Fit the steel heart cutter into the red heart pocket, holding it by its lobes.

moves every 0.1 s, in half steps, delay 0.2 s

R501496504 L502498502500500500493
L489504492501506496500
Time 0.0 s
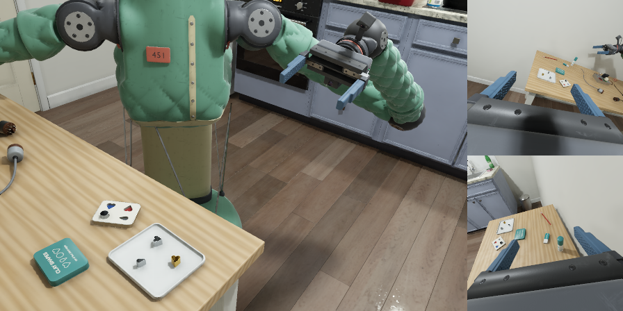C533 R370568364564544437432495427110e272600491 L538567412438525425421488561110e643627526

L470510474502514489483
L453516459503520483500
R500498502 L443520450505524481500
L439524447507526479491
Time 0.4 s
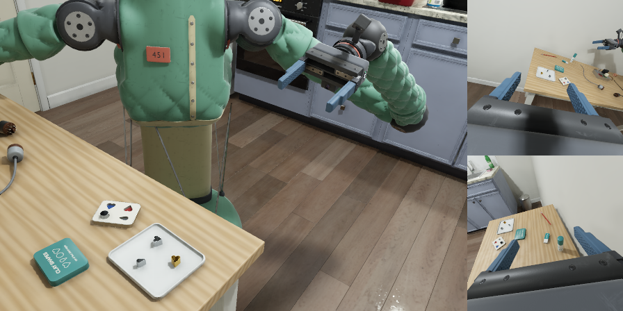C533 R370568364564544437432496427110e272600491 L534569408435529430425491565093e643626521

L435526446506528477500
R501496504 L435528448506528477490
L433530446506530477500
L435532448506530475490
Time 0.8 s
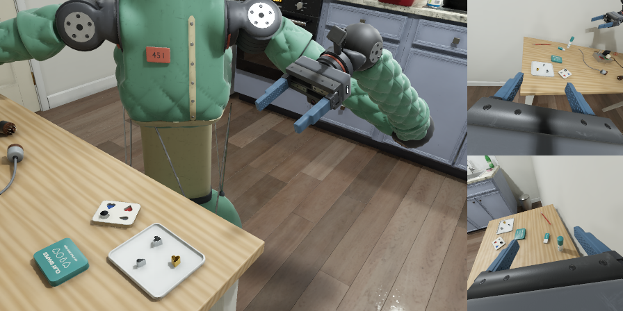C533 R370568363565544437432496427110e272600491 L521574397429543445438498578075e636626497

L435534450506530475500
L435538450506528477490
L436540454506528477500
L436542456506528477491
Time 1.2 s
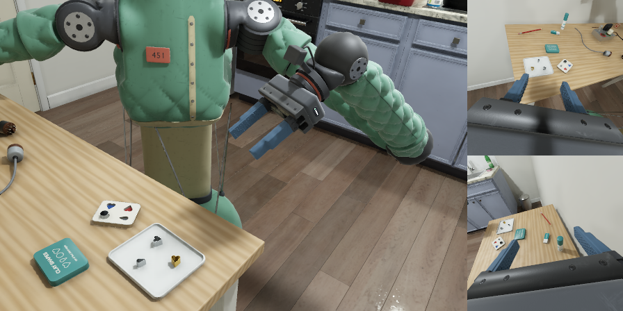C533 R370568363564544437432496427110e272600491 L507582385428558463457504590055e625625473

L436546458506530475500
L439552461506528475490
L440556467506528477500
L441562473506528477500
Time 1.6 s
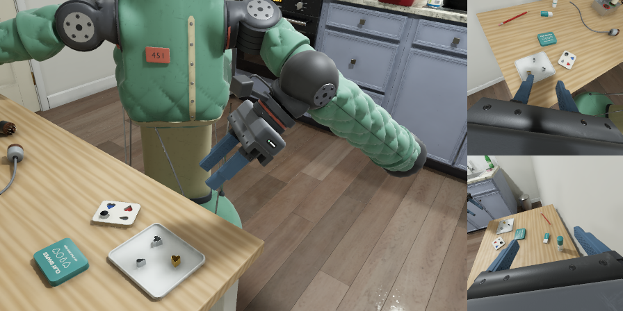C533 R370568363564544437432496427110e272600491 L493592375433572481478505597036e612622455

L446564480506528477500e432500444
L452562489505526479500
L465550497503520483500
L480534501502512488500
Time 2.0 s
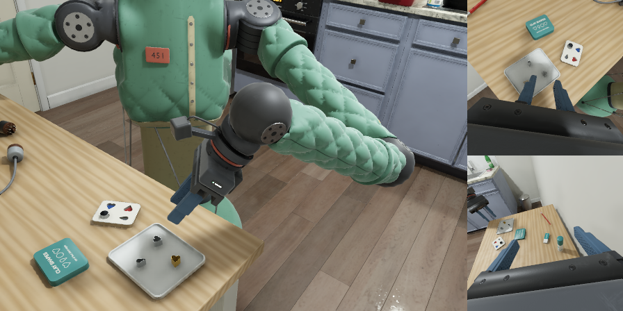C533 R370568363565544437432496427110e272600491 L481606369444583498499501600035e599620442

L492516503
L500502502
hold
hold
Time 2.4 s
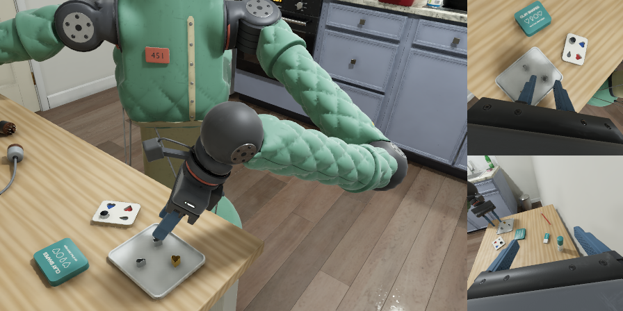C533 R370568363565544437432496427110e272600491 L477613369450587504506500600035e593620437

hold
hold
L503494504
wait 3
L490502504500502500500
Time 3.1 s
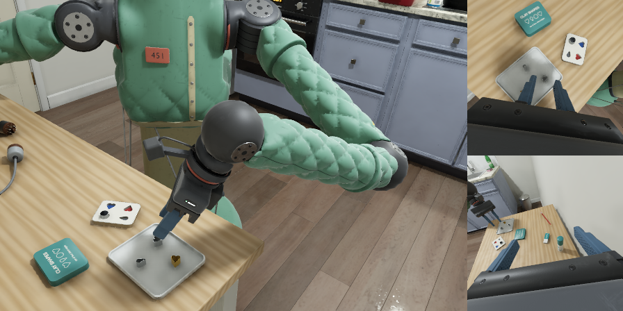C533 R370568363565544437432496427110e272600491 L477612369450587503506500600035e593620437

L480508503
L478516503
L484520503
L492520503498502502500
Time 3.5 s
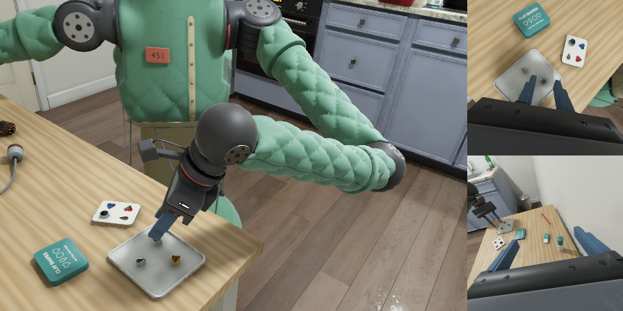C533 R370568363565544437432496427110e272600491 L474614369450587504507500600035e592620436

L498518502
L502514502
L500512502
L500508502
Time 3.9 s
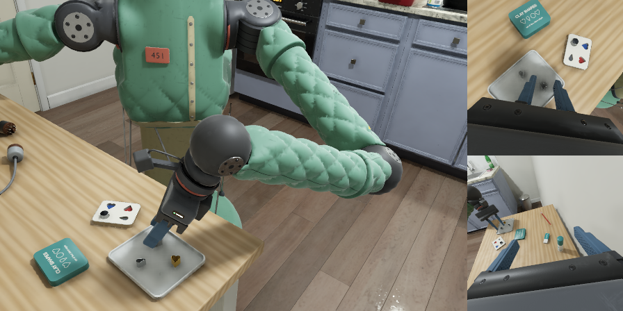C533 R370568363565544437432496427110e272600491 L472618369450586504508500600035e591623437

hold
hold
L502498502500500500479
hold
hold
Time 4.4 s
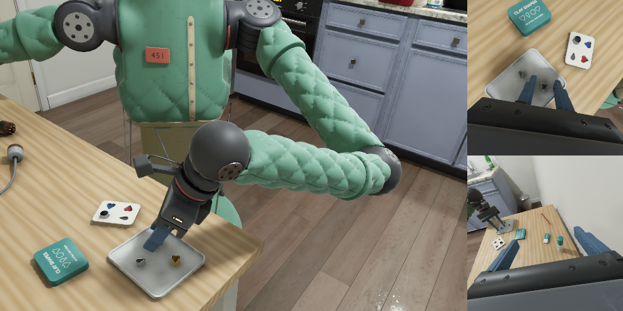C533 R370568363565544437432496427110e272600491 L472620369450586504508500600035e591624438

hold
L500496502500500500497
hold
L502498502500500500496
L503498504500500500509
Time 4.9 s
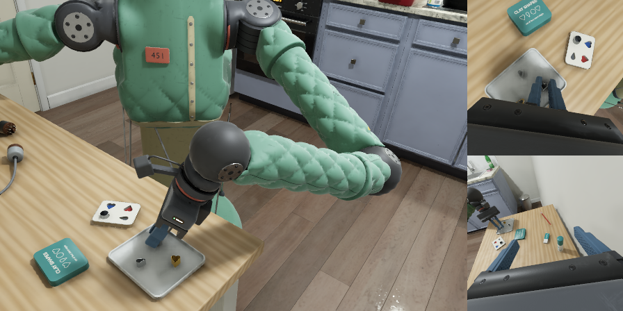C533 R370568363565544437432496427110e272600491 L472620369450586504508500600015e591624438

hold
hold
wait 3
L500484502500494500500
L500472502500486500500
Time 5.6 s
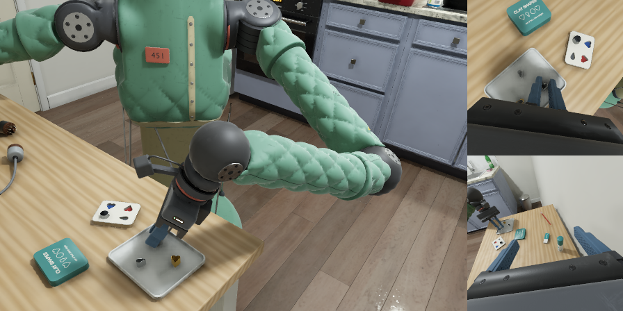C533 R370568363565544437432496427110e272600491 L472620370450586504508500600015e591624438

L499468504498474500500
L495474509498468500500
L492480513500464500500
L490484516500464500500
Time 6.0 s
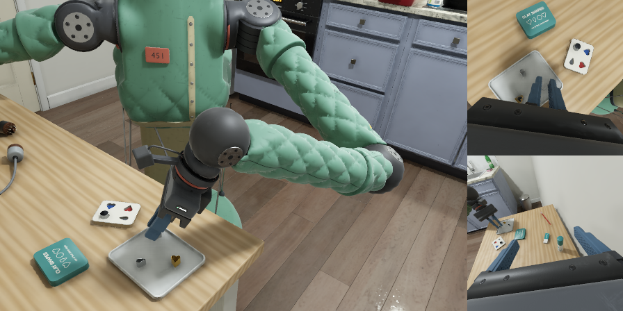C533 R370568363565544437432496427110e272600491 L472616370450587497495500600015e592622437

L489490518500464500500
L487492520500464500500
L487496520500464500500e490514500
L485496521498462500500
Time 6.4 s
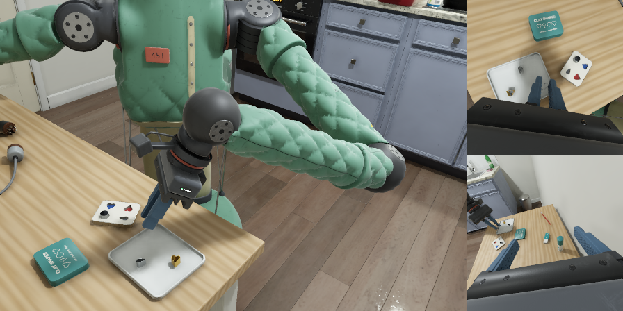C533 R370568363565544437432496427110e272600491 L469613373453587484469500595015e593622438

L485498521498462500500
L485498523500462500500
L487498522500464500500
L489498522500464500500
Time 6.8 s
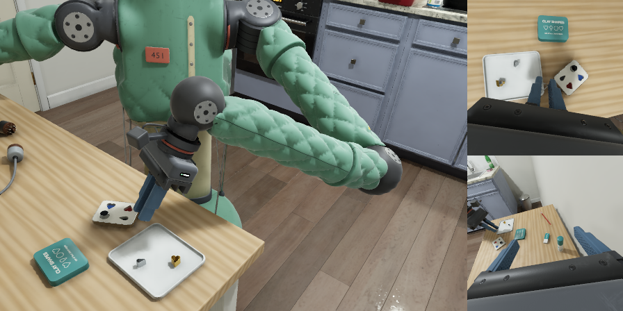C533 R370568363565544437432496427110e272600491 L466613377459586472444501583015e591624438

L489500522500464500500
L487500520500464500500
L487500520500462500500
L487500520500462500500
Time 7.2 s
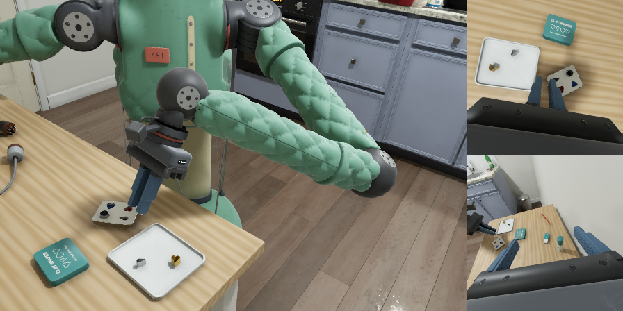C533 R370568363565544437432496427110e272600491 L463614381467587462424500565015e588625436

L487500522500464500500e474488480
L487500522500464500500e484466474
L489500522500464500500e489452471
L489504522500464500500e487452472
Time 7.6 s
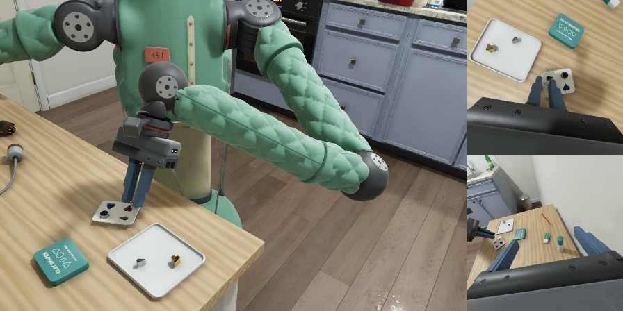C533 R370568363565544437432496427110e272600491 L460614385478586455410500543015e582625433

L489504520500464500500e481452471
L489504520500466500500e475454472
L494502515500478500500e485472482
hold
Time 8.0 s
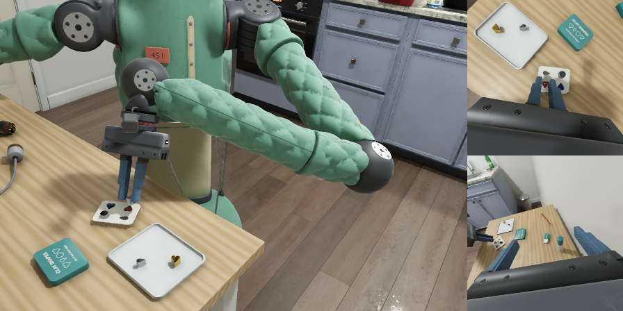C533 R370568364565544437432496427110e272600491 L458616389491586450402500518015e580614427

L502498502
hold
hold
hold
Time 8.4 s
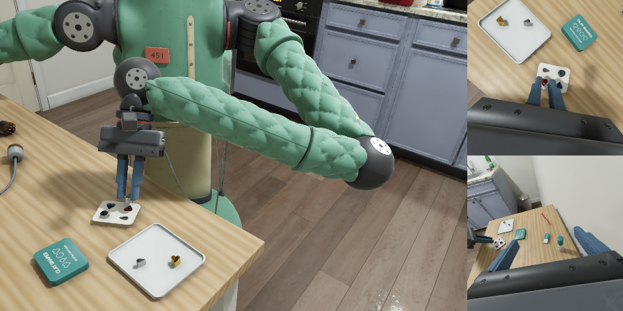C533 R370568364565544437432496427110e272600491 L457616390494586450401500511015e578610425

L501498496500498500500e497492496
L500500490e501480494
L500504490500498500500e503472493
L501506494e505474495
L502506498e506478497
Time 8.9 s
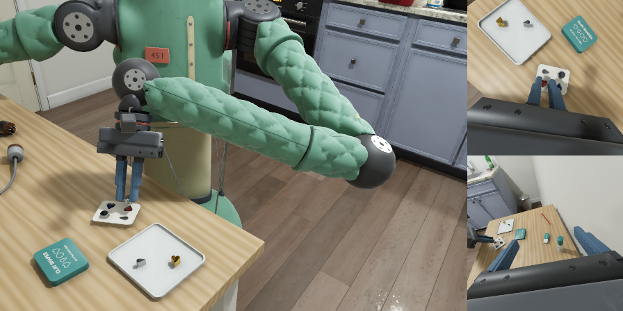C533 R370568363565544437432496427110e272600491 L457616389495586450401500510015e579608424

L500506502e506480497
L501506504e506478497
L501508504e506478497
L502504502
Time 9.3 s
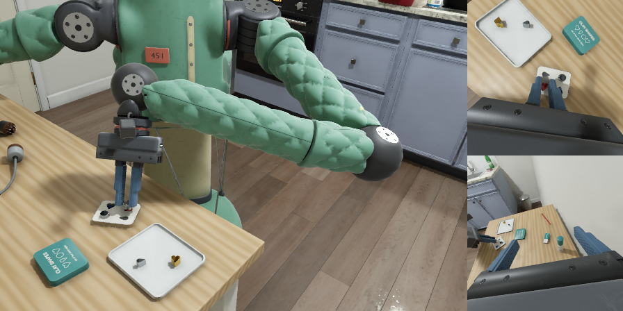C533 R370568363565544437432496427110e272600491 L457618387495586450400500510015e581603423

L502504502
hold
hold
hold
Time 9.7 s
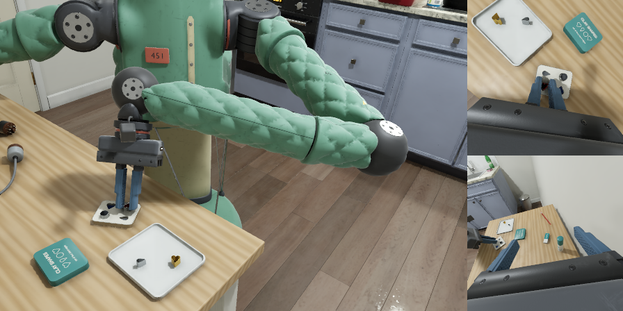C533 R370568364565544437432496427110e272600491 L457620388495586450400500510015e582600423

L500498502500500500512
hold
hold
hold
hold
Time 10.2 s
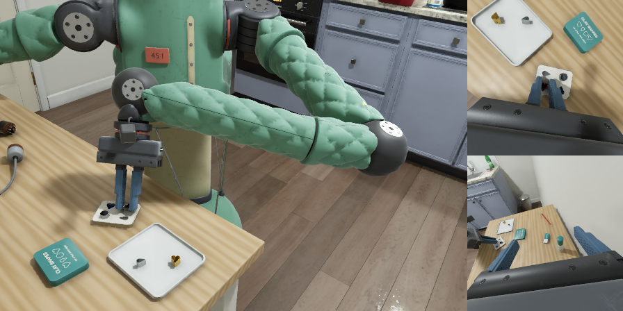C533 R370568363565544437432496427110e272600491 L457620388495587450400500510025e582600423

hold
L503486504
L503470504
L503448506
L506428511e500432488
L509416519e508406489
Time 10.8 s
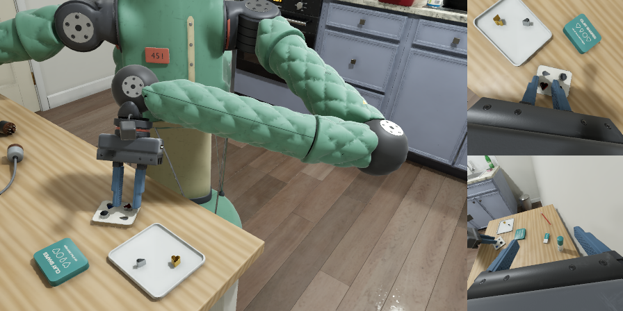C533 R370568363565544437432496427110e272600491 L457618388495587450400500510027e582599423

L512410526e515390494
L513420528e510400498
L512434524e506428501
L507456519e502470500
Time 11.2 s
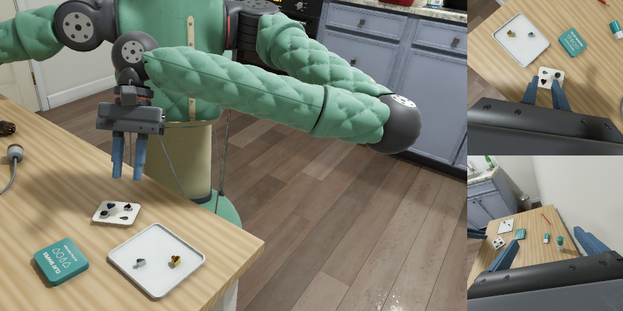C533 R370568364565544437432496427110e272600491 L458602391495586450400500510027e584581421

L504480510
hold
L502496502
hold
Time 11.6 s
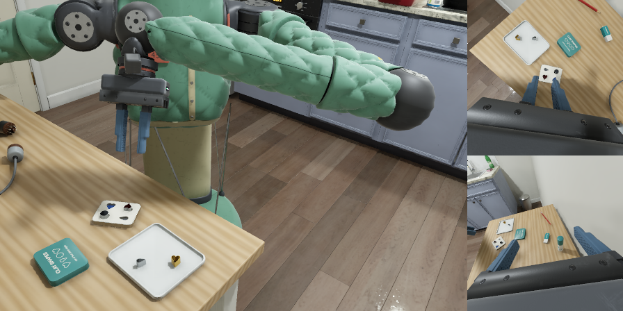C533 R370568364565544437432496427110e272600491 L460593395495586450400500510027e585571422

hold
hold
hold
hold
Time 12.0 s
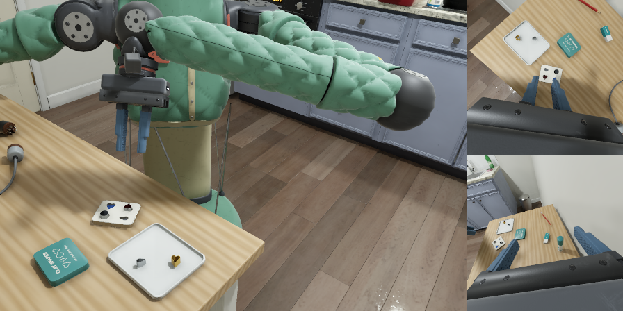C533 R370568363565544437432496427110e272600491 L460593395495587450400500510027e585571422

hold
hold
hold
hold
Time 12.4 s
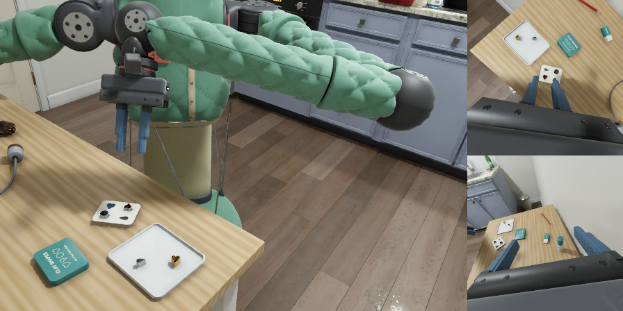C533 R370568363565544437432496427110e272600491 L460593394495587450400500510027e585571422

hold
hold
hold
hold
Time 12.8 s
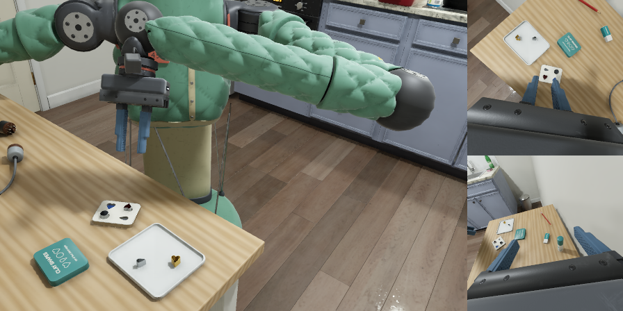C533 R370568363565544437432496427110e272600491 L460593394495587450400500510027e585571422

done
